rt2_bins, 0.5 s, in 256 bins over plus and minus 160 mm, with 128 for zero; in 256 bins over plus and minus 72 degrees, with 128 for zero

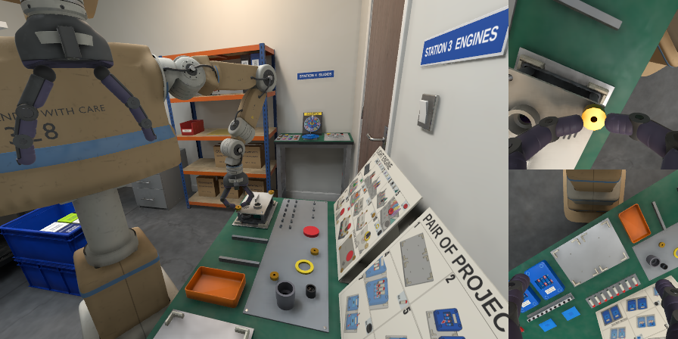R 284 10 1228, 0 0 -100, 0 100 0, 126, tips 0 -74 146, 0 74 147. L 23 420 850, 0 0 -100, -52 -85 0, 19, tips 0 19 130, 0 -17 131. Base. Camera 674 -28 1287, -72 60 -34, 66 75 -7

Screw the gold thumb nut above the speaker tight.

0 128 128 128 128 128 128 0 128 128 128 128 128 128 129 127 128 128 127 31 250 128 122 126 128 136 124 128 128 128
